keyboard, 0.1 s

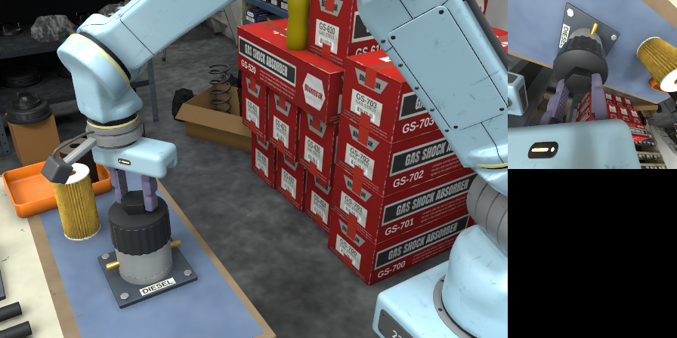R -177 392 577, 0 100 0, -92 0 38, 35. Base. Camera 524, 0 52 85, 100 0 0

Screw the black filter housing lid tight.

> d3 w3 e13 x35
